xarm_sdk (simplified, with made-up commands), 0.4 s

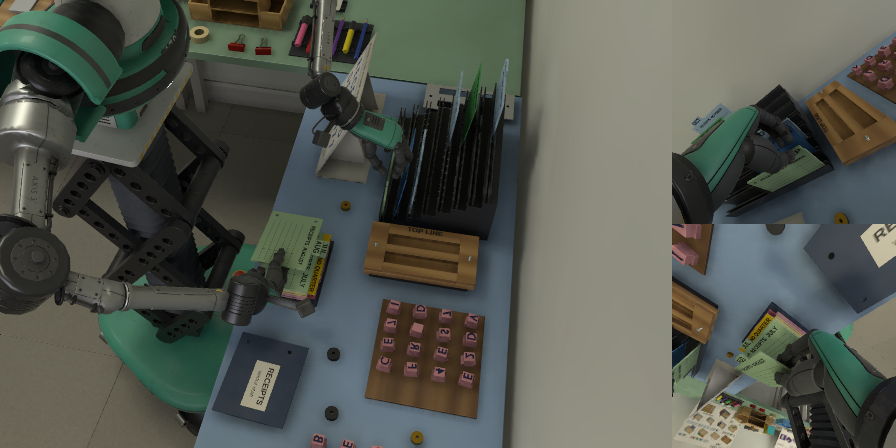R 341 -176 105, -5 99 -13, -3 -13 -99, 0, tips 15 38 124, 24 52 125, 6 54 125, -10 42 56, -22 41 51. L 498 60 143, 21 1 -98, -98 -5 -21, 11, tips 15 -34 125, 24 -60 126, 6 -60 126, -10 -40 66, -22 -39 59. Base. Camera 630 -882 1184, -15 59 -79, 97 25 0
right.set_servo_cartesian([341.0, -176.0, 105.2, -97.5, 2.1, 2.6])
right.set_gripper_position(0)
right.move_thumb(15.2, 38.4, 123.9)
right.move_index(24.4, 52.5, 125.2)
right.move_middle(6.1, 53.6, 124.9)
right.move_ring(-10.0, 42.1, 56.1)
right.move_little(-21.8, 41.1, 51.1)
left.set_servo_cartesian([498.4, 60.2, 143.2, -167.8, -0.1, -86.8])
left.set_gripper_position(99)
left.move_thumb(15.3, -33.8, 124.7)
left.move_index(23.7, -59.8, 125.5)
left.move_middle(5.9, -60.2, 125.6)
left.move_ring(-9.6, -39.9, 65.8)
left.move_little(-21.7, -39.1, 59.5)
base.move(0.0, 0.0, 0.0)

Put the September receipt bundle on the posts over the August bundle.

right.set_servo_cartesian([341.4, -175.6, 92.5, -97.1, 2.6, 2.7])
right.set_gripper_position(4)
right.move_thumb(16.2, 49.7, 119.7)
right.move_index(22.6, 46.1, 122.7)
right.move_middle(6.2, 49.1, 122.6)
right.move_ring(-10.3, 42.0, 56.3)
right.move_little(-21.2, 40.7, 51.4)
left.set_servo_cartesian([494.9, 58.9, 125.1, -167.0, -0.3, -86.9])
left.set_gripper_position(0)
left.move_thumb(15.3, -39.8, 124.7)
left.move_index(23.7, -53.2, 125.6)
left.move_middle(5.9, -54.2, 125.6)
left.move_ring(-9.7, -40.2, 65.7)
left.move_little(-21.5, -39.1, 58.9)
base.move(0.1, -0.1, 0.0)
